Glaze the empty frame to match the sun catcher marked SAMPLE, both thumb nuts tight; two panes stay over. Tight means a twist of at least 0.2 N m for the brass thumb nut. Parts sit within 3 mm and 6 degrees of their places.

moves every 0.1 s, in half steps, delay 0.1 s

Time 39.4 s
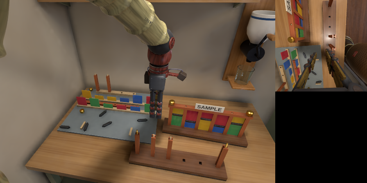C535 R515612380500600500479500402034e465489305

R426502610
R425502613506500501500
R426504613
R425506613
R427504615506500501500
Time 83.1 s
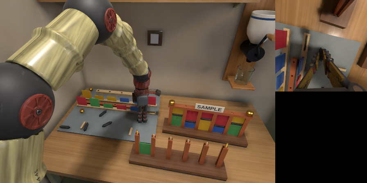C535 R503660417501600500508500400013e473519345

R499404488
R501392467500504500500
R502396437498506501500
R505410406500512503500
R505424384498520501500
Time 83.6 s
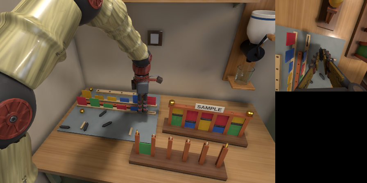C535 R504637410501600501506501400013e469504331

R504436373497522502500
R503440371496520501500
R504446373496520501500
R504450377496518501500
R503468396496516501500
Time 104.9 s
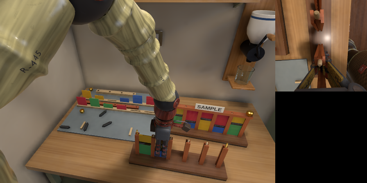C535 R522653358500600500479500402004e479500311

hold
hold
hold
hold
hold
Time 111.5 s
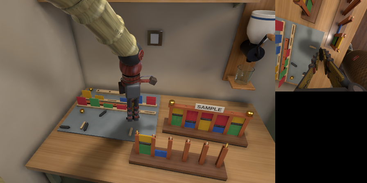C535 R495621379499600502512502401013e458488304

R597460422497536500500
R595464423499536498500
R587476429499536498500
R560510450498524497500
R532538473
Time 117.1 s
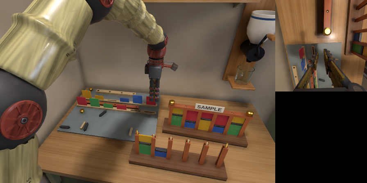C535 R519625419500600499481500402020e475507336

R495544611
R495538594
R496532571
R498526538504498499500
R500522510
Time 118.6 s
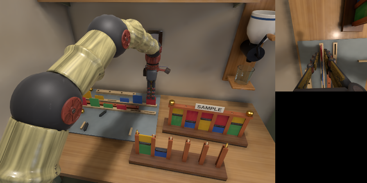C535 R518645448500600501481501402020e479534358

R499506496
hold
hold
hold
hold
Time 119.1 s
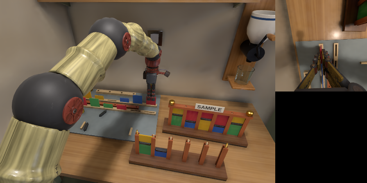C535 R517649448500600501481501402004e479535359

hold
R500480497
R500462497
R500430493
R500408483
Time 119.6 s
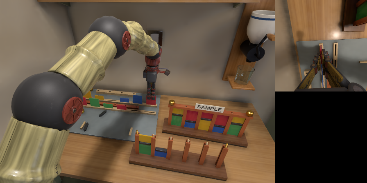C535 R518645448500600501481501402004e479533358

R502406447
R504420412
R506440383
R507454371
R505466364
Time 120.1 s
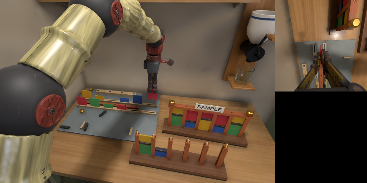C535 R518625432500600502481502402004e476513343

R506466366496502501500
R505466367
R506466366
R507466363
R505464364
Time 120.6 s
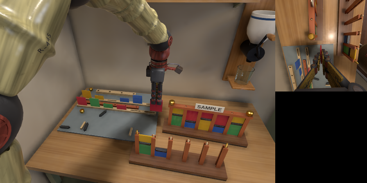C535 R520617397500600502480502402004e471495318

R505466367
R505468374497502500500
R505474392
R505482413
R504498451
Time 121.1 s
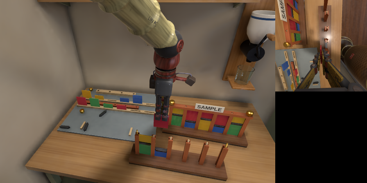C535 R521609365501600502479502402004e463485294

R503514481
R500514497
hold
hold
hold
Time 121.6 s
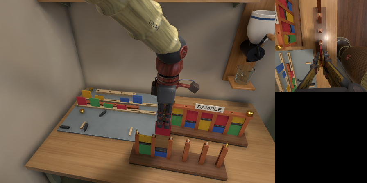C535 R521611359500600500479500402004e462485292

hold
hold
hold
R500498497
R500498497
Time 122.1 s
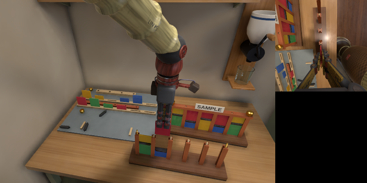C535 R521611358500600501479501402004e462485292

hold
hold
R500506497
R502514499
R500520497
R500522497
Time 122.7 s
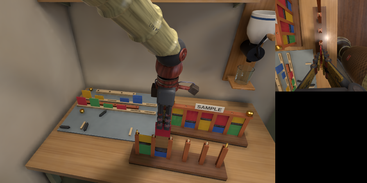C535 R522613359500600501479501402004e463485293

R499530496
R499540496
R500550497
R500556497500500500500
R500550497
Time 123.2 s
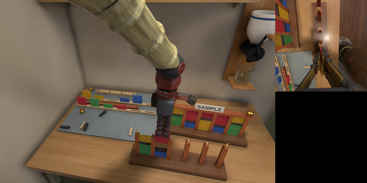C535 R522624359500600500479500402004e467488297

R500540497
R499524496
R499516496
hold
hold
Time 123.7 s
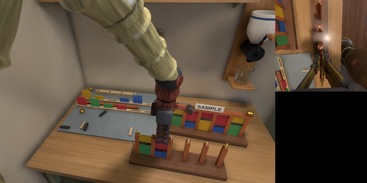C535 R522633359500600501479501402004e470491301

hold
R500498497
hold
hold
hold
R500496497
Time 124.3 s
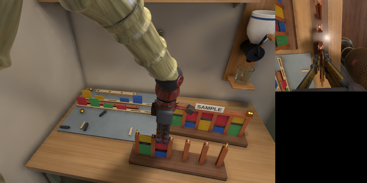C535 R522633359500600500479500402004e471491302

hold
hold
hold
R499498498500500500510
hold
hold
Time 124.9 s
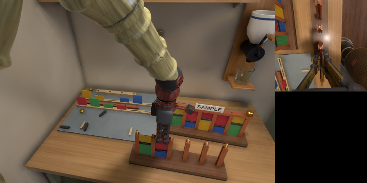C535 R522633359500600500479500402004e470491302

hold
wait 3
R500496497
hold
hold
hold
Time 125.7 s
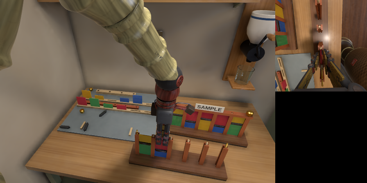C535 R522633359500600500479500402016e471491302

hold
R499496496
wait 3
R499486498
R498470497
R496440498
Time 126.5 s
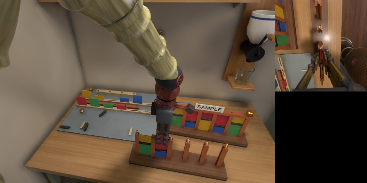C535 R522631359500600500479500402016e470491301

R492418503500500500504
R469422532
R440446561
R421478582
R412498591
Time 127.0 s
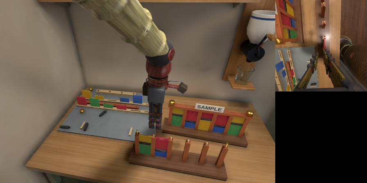C535 R513615367501600500479500402020e462486297

R409510593501498502500
R408510591
R409510590
R409510590
R408512591
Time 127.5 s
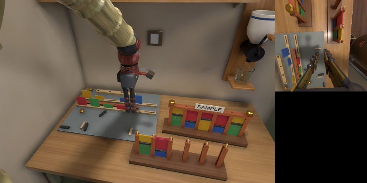C535 R489618392501600500480500402020e458489309

R409512593
R409512593
R409512593
R408512591
R408512591504498502500
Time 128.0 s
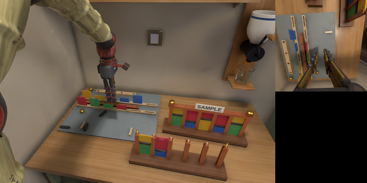C535 R465621417501600499480500402020e452496326

R408512591
R409512593
R409512593
R409512593
R408510591
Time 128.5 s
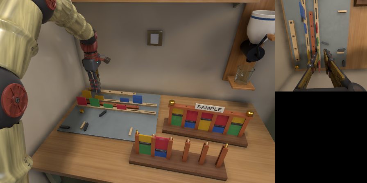C535 R441625442500600500480500402020e442508345

R409512590
R413516588
R420524581
R445540553
R471554525
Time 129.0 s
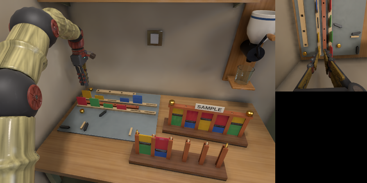C535 R419630466500600500480500402020e431528363

R492546506
R499530498
R499512496503498500500
R499504496
hold
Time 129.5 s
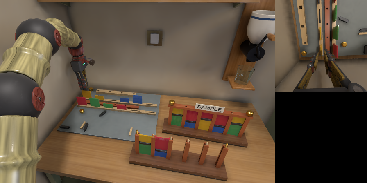C535 R417639467500600501481501402020e429536367

hold
R500504497
R500514497498500501500
R498528497
R499536498500500500480
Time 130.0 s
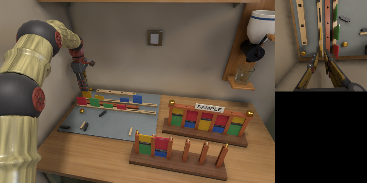C535 R417642468500600500481500402020e429537367

R499532496
R499520496
R500504497
hold
hold
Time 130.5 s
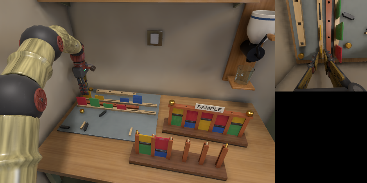C535 R416649468500600501481501402015e429541369

hold
hold
hold
R499482496
R499462496
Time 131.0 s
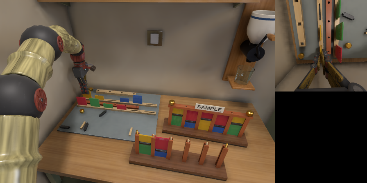C535 R417649468500600500481500402004e429541369

R503428493
R512408486
R540408462
R569428435
R588452414
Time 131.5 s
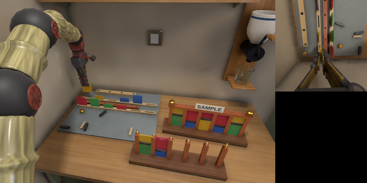C535 R422630463500600501481501402004e431529363

R597468408
R600478406
R600480406496502498500
R599480404
R599480404
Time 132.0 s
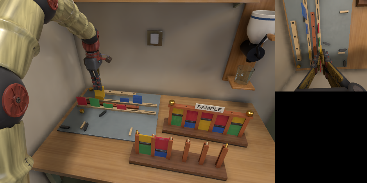C535 R447623439499600501480501402004e443509345

R600480406
R600478406
R600478406
R600480406499500498500
R600480406
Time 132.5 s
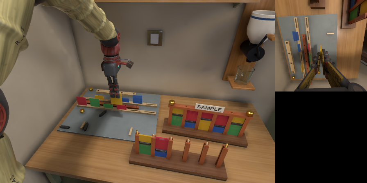C535 R474619414499600501480501402004e453497326

R600478406499502498500
R602480404
R602480404
R600480406
R601480407
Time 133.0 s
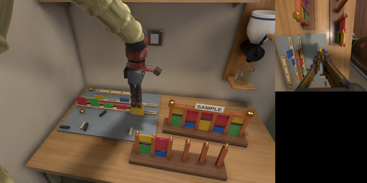C535 R500614390499600502480502402004e460490310

R601480407
R602480404
R598480407
R595480412
R583484423
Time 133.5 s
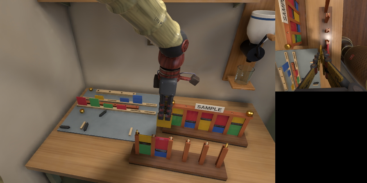C535 R526609366499600502480501402004e466487298

R567488439
R538502464
R515514487499502498500
R502514499
R500504500499500498500
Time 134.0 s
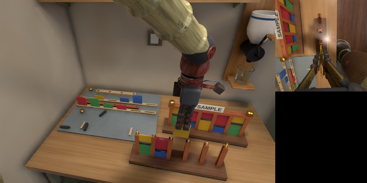C535 R538610355500600501479501402004e470487295

hold
hold
R498504497
R498512497
R499520498
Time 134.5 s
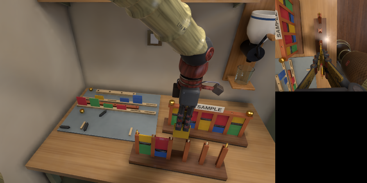C535 R538611355501600500479500402004e470487295

R499522498
R499528498
R500536497
R499548496
R499556496
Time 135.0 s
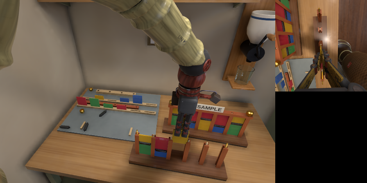C535 R538620355500600500479500402004e473489298

R499560498
R499560498
R498560497
R499558496
R499548496
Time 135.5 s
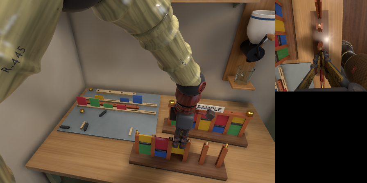C535 R538637355500600500479500402004e479495303

R499536498
R499522498
R499514498
R499506498
hold
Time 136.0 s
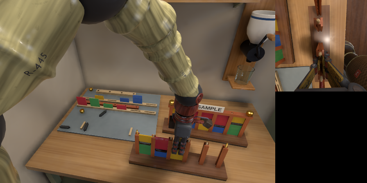C535 R538645355500600500479500402004e483499307

hold
R499498498
hold
hold
hold
R499496498
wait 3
R500498497500500500510
hold
hold
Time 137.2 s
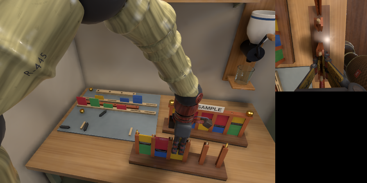C535 R538645355500600500479500402004e483499307

hold
hold
R499496498
hold
hold
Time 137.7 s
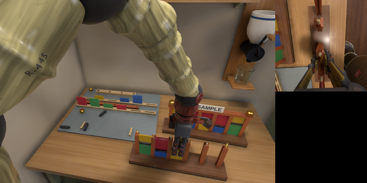C535 R538645355500600500479500402016e484499307

hold
R499484498
R499466498
R499434498
R498408497
R499388498
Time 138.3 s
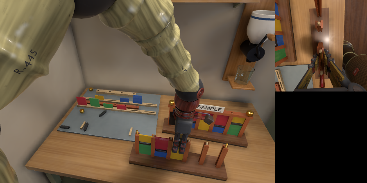C535 R537638355501600500479500402016e480496304

R496382501
R485384513
R466398529498496501510
R439436552498478501500
R414478572498462501500
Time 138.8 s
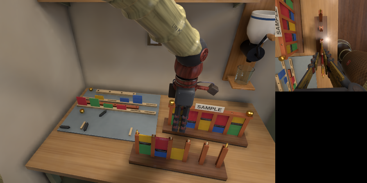C535 R534610358501600501480501402016e468486295

R403518580500456503500
R400540580500460503500
R403550578501462502500
R405552577501464502500
R404552575502464503500
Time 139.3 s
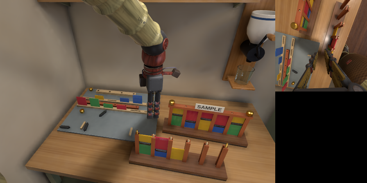C535 R510614379501600499514499401026e463488304

R403552578504464502500
R405554577503464500500
R405554577501464502500
R404554579502464503500
R404552579504464502500
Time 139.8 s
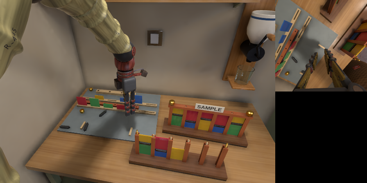C535 R485628400501600499546498411026e458495321

R405552577504464502500
R405552577504464502500
R406552575503464500500
R410550573503466500500
R424542563502470503500
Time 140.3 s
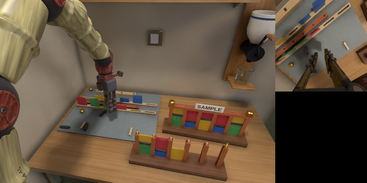C535 R460643421501600499572499430026e450507339

R440536547502476503500
R467528526
R487524506503496500500
R499512498
hold
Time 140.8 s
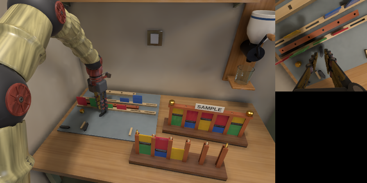C535 R447652432500600500582499443026e444517349

hold
R500506497
R500514497501498502500
R500524497
R500524497501500502481
